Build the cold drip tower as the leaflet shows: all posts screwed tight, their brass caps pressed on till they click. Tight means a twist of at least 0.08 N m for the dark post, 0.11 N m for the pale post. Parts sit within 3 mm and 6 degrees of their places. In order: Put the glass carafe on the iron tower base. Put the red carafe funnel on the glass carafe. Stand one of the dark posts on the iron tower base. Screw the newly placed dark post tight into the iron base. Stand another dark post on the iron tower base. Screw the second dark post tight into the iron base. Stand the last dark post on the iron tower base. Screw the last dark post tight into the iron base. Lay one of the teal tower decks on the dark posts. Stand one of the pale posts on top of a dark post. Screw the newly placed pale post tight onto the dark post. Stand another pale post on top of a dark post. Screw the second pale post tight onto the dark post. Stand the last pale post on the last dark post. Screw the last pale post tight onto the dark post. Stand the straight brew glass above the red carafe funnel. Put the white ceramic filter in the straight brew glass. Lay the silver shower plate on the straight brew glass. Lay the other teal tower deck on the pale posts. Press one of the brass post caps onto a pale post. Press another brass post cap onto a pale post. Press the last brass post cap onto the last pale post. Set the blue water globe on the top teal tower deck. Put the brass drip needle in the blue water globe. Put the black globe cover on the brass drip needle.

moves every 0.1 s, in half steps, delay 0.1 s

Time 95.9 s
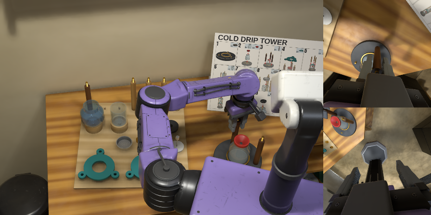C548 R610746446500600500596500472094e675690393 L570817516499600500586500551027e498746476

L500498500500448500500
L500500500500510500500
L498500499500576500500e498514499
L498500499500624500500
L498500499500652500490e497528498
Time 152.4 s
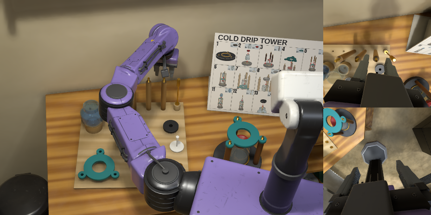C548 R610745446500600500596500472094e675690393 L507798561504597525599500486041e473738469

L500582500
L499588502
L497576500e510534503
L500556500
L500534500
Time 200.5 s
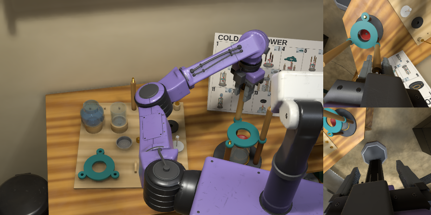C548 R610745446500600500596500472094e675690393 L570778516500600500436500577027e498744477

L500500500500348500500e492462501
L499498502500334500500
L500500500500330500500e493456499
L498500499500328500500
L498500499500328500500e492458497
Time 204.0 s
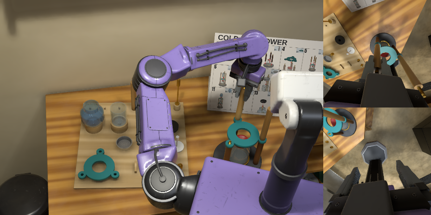C548 R610745446500600500596500473094e675690393 L569778516500600500578500437019e497718474

L502500501498672499500
L503500500500672500500e498548509
L503500500500672500500
L503500500500672500500e502548507
L503500500500672500500
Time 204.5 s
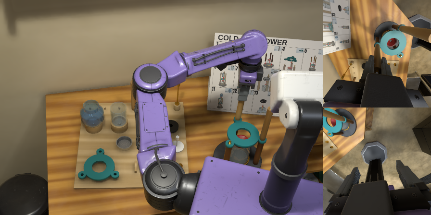C548 R610745446500600500596500472094e675690393 L569778516500600500478500403019e496727476

L503500500500672500500e502552504
L501500498500672500500
Re500500500 L501500498500674500500e508552503
L501500498500674500500
L501500498500672500500e510550500
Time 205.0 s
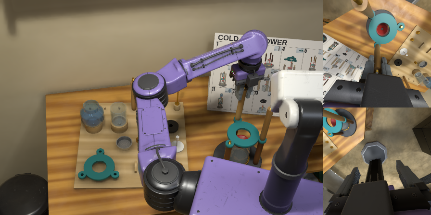C548 R610745446500600500596500472094e675690393 L569778516500600500403500477019e496736477

L501500498500668500500
L501500498500648500500e511542499
L501500498500620500500
L500500500500578500500
hold
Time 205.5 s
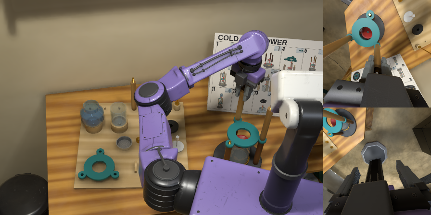C548 R610745446500600500596500472094e675690393 L570778516500600500426500567019e498744477

hold
hold
hold
hold
L498500499500476500510
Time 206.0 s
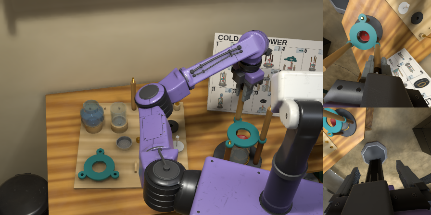C548 R610745446500600500596500472094e675690393 L570778516500600500445500583019e498745477

L498500499500446500508e499492502
L498500499500404500500
L500500500500370500500
L500498500500346500500e489454501
L500500500500334500500e491454498
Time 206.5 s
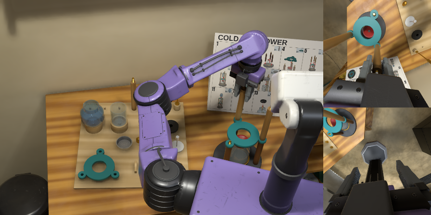C548 R610745446500600500596500472094e675690393 L570778516500600500413500549027e497742477

L500500500500330500500
L500500500500328500500e496458499
L500498500500328500500
L500498500500328500500e494460495
L500498500500328500500
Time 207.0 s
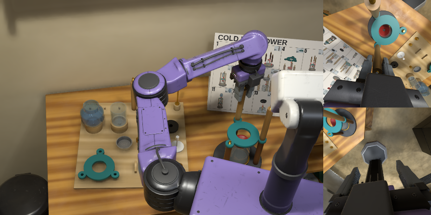C548 R610746446500600500596500472094e675690393 L570778516500600500417500444027e496734477

L498500499500328500500e499454494
L498500499500328500500
L500500500500328500500e499456492
L500498500500328500500
L500498500500328500500e505458491
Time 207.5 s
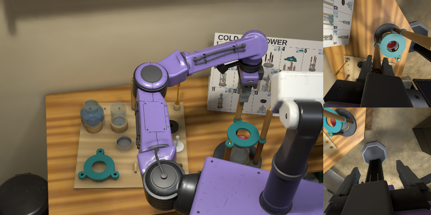C548 R610745446500600500596500472094e675690393 L570778516500600500514500401027e496725475

L500500500500328500500
L500500500500326500500e509456489
L500500500500326500500
L500498500500326500500e511454486
L500498500500328500500
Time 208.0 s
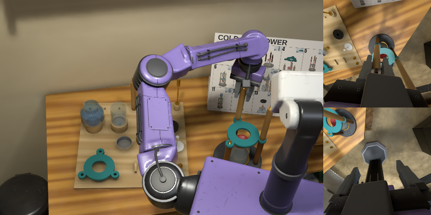C548 R610745446500600500596500472094e675690393 L570778516500600500591500460027e497716474

L500498500500328500500e515456484
L500498500500328500500
L500500500500332500500e519456482
L500500500500352500500
L500500500500386500486
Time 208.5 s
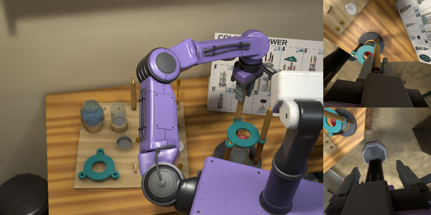C548 R610745446500600500596500472094e675690393 L570778516500600499569500572027e501707470

L500498500500448500500
L500498500500512500500e494506501
L500500500500578500500
L500500500500624500500e476540517
L500500500501652498490
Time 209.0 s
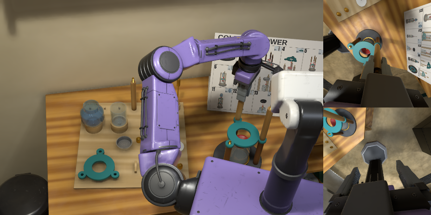C548 R610746446500600500596500472094e675690393 L570778516500600499558501581019e502704469

L500500500501664498500e472550519
L500500500500670500500
L500500500500672500500e479552517
L502498501500672500500
L502498501498672499500e486554515
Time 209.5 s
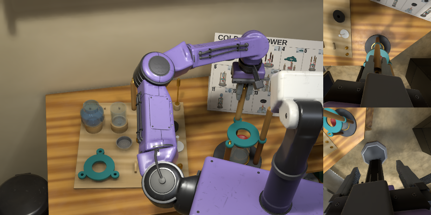C548 R610745446500600500596500472094e675690393 L569778515500600500600500499019e498713473

L502498501498672499500
L502498501498672499500e491550511
L502500501498672499500
L503500500500672500500e495548509
L503500500500672500500
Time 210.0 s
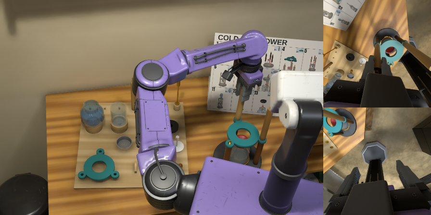C548 R610745446500600500596500472094e675690393 L569778516500600500533500406019e496722475

L503500500500672500500e499548507
L503500500498672499500
L503500500500672500500e499552504
L503500500500672500500
L501500498500672500500e506552505
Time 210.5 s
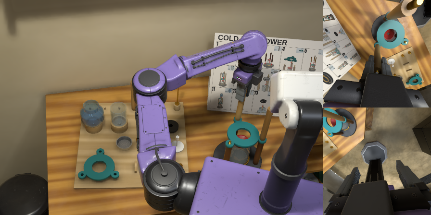C548 R610745446500600500596500472094e675690393 L569778516500600500429500429019e496730476

L501500498500672500500
L501500498500672500500e507550501
L501500498500672500500
L501500498500670500500e513548500
L501500498500648500500
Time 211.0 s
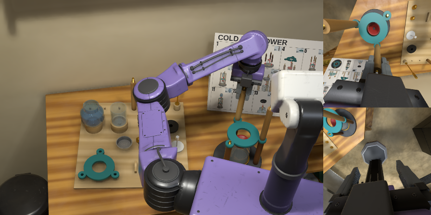C548 R610745446500600500596500472094e675690393 L570779516500600500405500533019e497739477

L501498498500616500510
L500498500500552500508
L498498499500490500500e502498501
L498498499500424500500e494482501
L500500500500376500500
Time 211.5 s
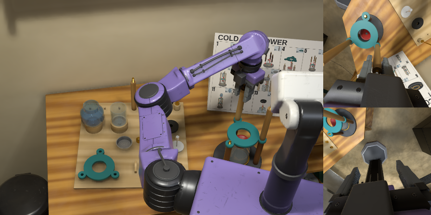C548 R610745446500600500596500472094e675690393 L570778516500600500433500574027e498744477

L500500500500346500500e492462501
L500500500500334500500
L498500499500330500500
L500498500500328500500e490456497
L500498500500328500500
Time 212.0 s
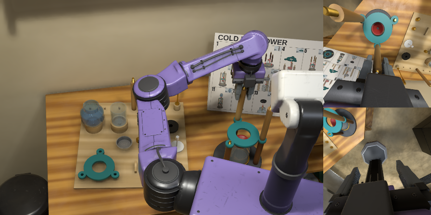C548 R610745446500600500596500472094e675690393 L570778516500600500401500485027e496737477

L500500500500328500500e494460495
L500500500500328500500
L500500500500328500500e499456494
L500498500500328500500
L500498500500328500500e499456492
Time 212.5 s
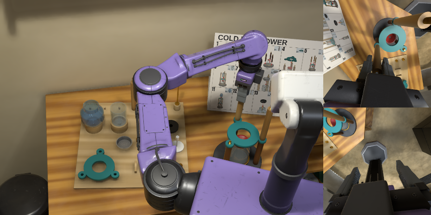C548 R610745446500600500596500472094e675690393 L570778516500600500470500405027e496729476

L498498499500328500500
L500498500500328500500e505456491
L500500500500328500500
L500500500500328500500e509456489
L500500500500328500500
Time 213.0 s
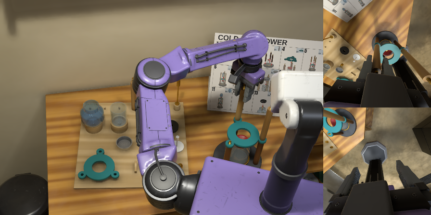C548 R610745446500600500596500472094e675690393 L570778516500600500573500431027e496720475

L500498500500326500500e511456486
L500498500500328500500
L500498500500328500500e515454484
L500500500500328500500
L500500500500332500500e519456482
